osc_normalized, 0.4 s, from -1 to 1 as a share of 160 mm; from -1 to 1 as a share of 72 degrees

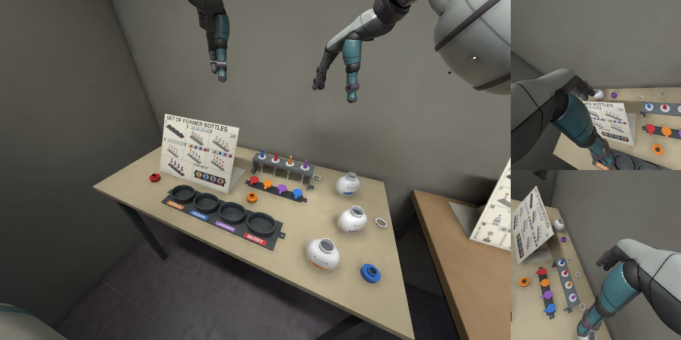R 780 -10 459, -1 -1 -100, 78 63 -1, 119, tips 21 -14 152, 30 130 154, 6 130 155. L 700 299 502, -2 0 -100, -85 -52 1, 119, tips 21 14 152, 30 -130 154, 6 -130 154. Base. Head 19 39. Camera 217 28 584, 73 26 -63, 33 -94 0

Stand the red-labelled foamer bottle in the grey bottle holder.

[0.000, 0.000, 0.000, 0.000, 0.000, 0.000, -1.00, 0.000, 0.000, 0.000, 0.000, 0.000, 0.000, 0.000, 0.000, 0.000, 0.000, 0.000, 0.000, 0.000, 0.000, 0.000, -1.00, 0.000, 0.000, 0.000, 0.000, 0.000, 0.000, 0.000, 0.000, 0.000, 0.039, 0.339, -0.007, 0.000, 0.000]
